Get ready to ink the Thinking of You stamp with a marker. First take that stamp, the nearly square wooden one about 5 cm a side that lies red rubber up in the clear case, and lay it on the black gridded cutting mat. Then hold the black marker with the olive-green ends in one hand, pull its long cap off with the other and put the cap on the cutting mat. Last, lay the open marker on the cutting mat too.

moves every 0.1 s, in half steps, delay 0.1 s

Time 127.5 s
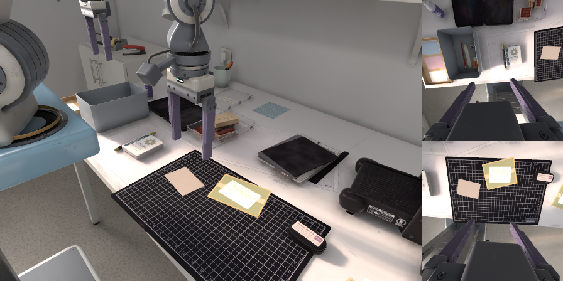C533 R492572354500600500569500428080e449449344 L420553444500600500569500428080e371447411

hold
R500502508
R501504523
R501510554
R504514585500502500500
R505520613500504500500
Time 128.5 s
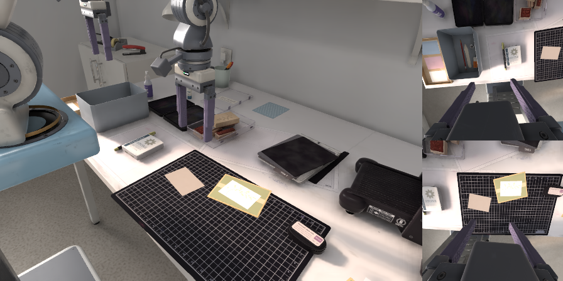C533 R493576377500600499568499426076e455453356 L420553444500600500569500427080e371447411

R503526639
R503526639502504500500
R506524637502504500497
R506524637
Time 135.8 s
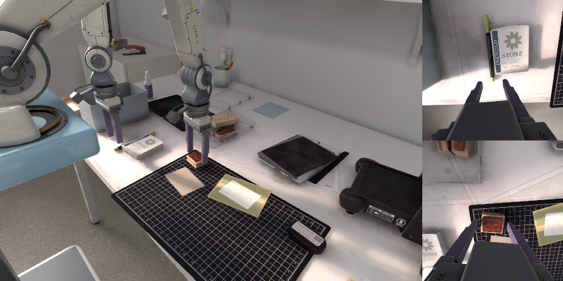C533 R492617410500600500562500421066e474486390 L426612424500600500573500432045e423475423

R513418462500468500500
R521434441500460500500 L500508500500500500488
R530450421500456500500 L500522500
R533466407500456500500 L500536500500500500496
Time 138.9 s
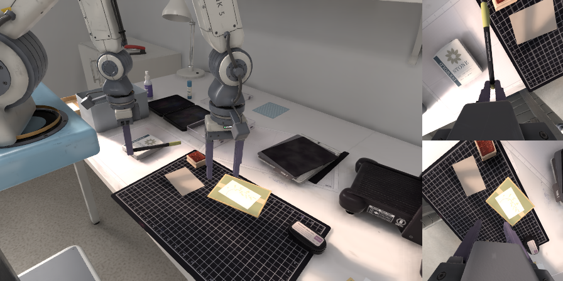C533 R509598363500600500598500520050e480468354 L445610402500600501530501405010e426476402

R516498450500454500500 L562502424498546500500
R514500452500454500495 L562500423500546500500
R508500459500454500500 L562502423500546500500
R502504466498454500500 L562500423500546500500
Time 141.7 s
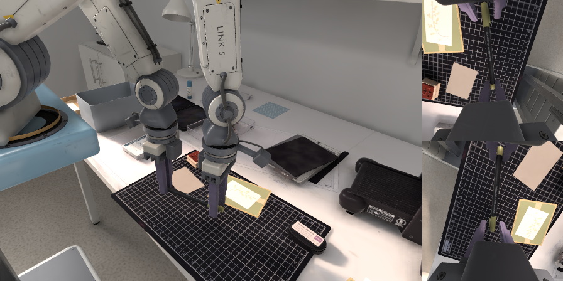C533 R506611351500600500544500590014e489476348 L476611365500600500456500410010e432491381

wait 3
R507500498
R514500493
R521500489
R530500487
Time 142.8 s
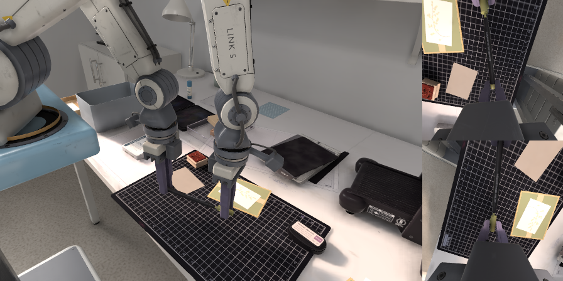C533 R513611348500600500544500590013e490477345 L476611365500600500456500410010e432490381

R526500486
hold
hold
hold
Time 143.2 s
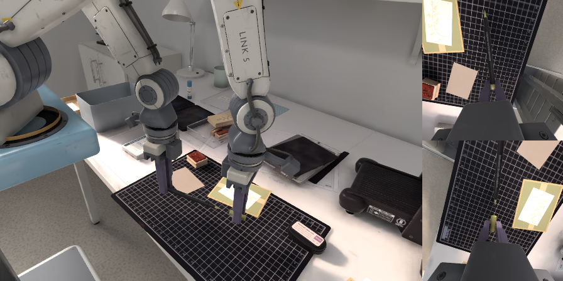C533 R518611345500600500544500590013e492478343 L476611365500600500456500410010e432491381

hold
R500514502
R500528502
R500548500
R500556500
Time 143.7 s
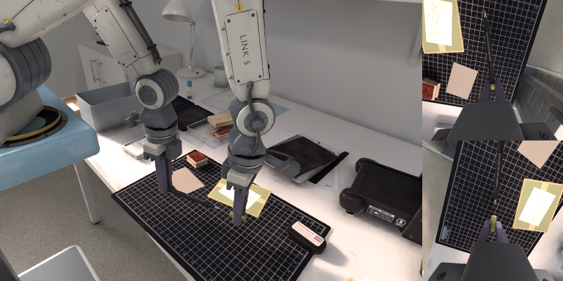C533 R518613345500600500544500590013e493480343 L476611365500600500456500410010e432491381

R500550500
R500536500
R500520500
hold
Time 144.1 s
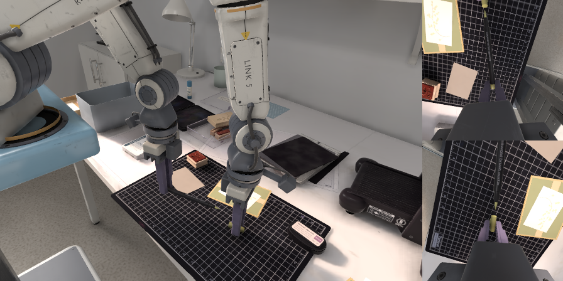C533 R518621345500600500544500590013e497487343 L476611365500600500456500410010e432491381

R500502500
hold
hold
R500500500500500500516
hold
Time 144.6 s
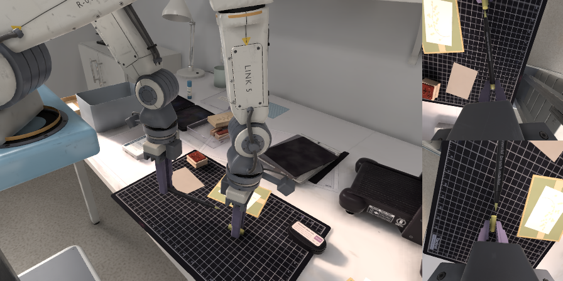C533 R518622345500600500544500590013e498488343 L476611365500600500456500410010e432491381

hold
hold
R500492500
R500478500
R502454499 L500508500
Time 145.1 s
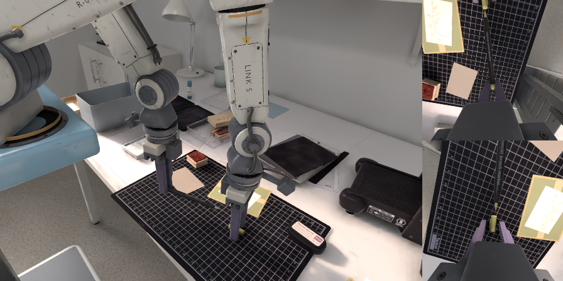C533 R518622345500600500544500590029e498488343 L476611365500600500456500410010e432491381

R507424496 L500520500
R517404490 L500538500
R530394485 L500552500
R533406481 L500554500
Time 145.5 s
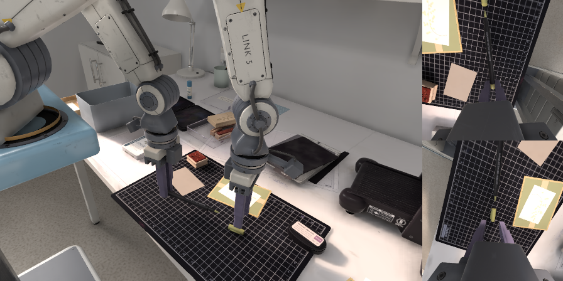C533 R520609344500600500544500590029e492479343 L476615365500600500456500410010e433493381

R530428485 L500544500
R517454490 L500528500
R509478496
hold
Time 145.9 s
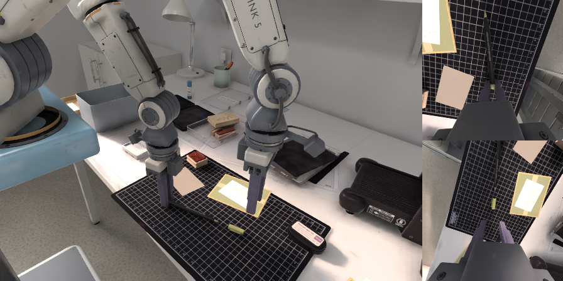C533 R524598342500600500544500590029e486471340 L476622365500600500456500410010e435498380

hold
hold
L500500500500502500519
R500500500
hold
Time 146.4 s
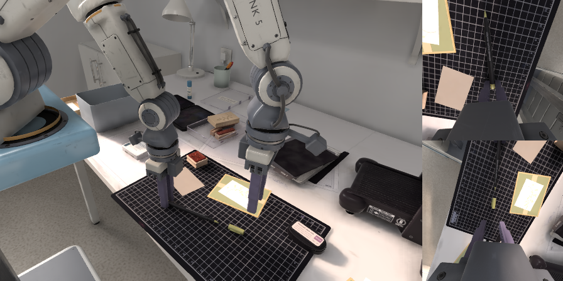C533 R524597342500600500544500590029e485471340 L476622365500600500456500410026e435499380

hold
L500492500
L500480500
L496454501
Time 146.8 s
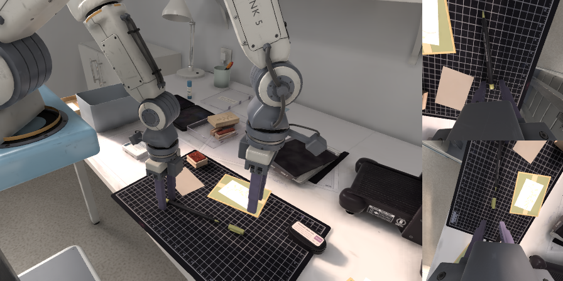C533 R525597342500600500544500590029e485471340 L476622365500600500455500411029e435499380

L491426504
L481402510
L470394515
L465406518
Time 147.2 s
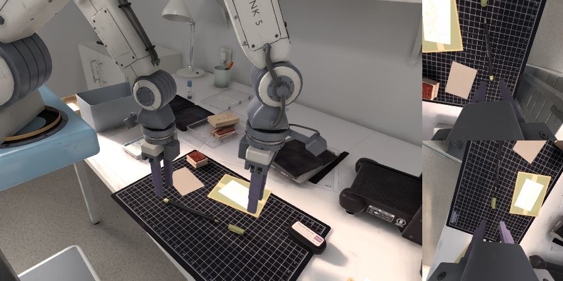C533 R524597342500600500544500590029e486471340 L474609366500600500455500411029e431490381

L470428515
L479456511
L490478506
hold
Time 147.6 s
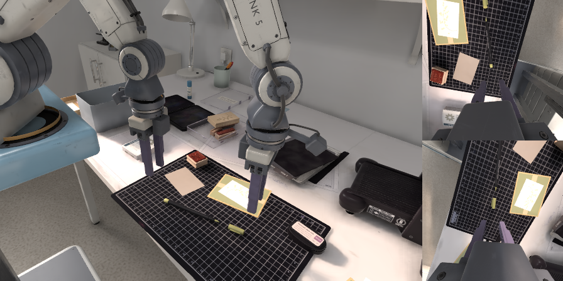C533 R524597342500600500544500590029e486471340 L469598369500600500455500411029e424478384

hold
hold
hold
hold
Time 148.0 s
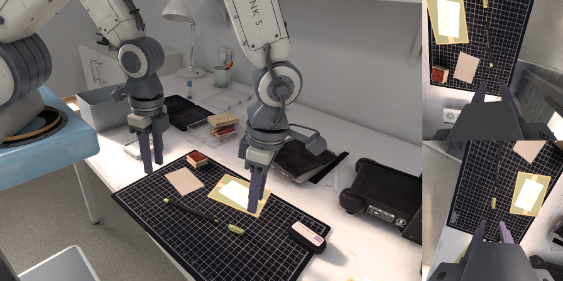C533 R524597342500600500544500590029e486471340 L469597369500600500455500411029e424478384

hold
hold
hold
hold
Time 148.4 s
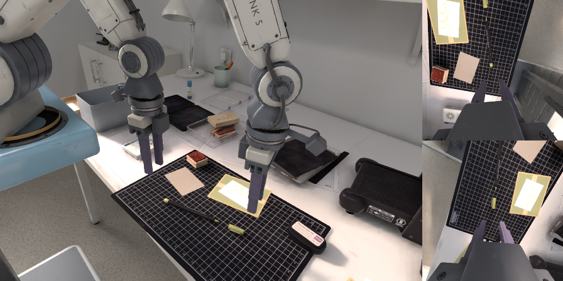C533 R524597342500600500544500590029e485471340 L469597369500600500455500411029e424478384

done
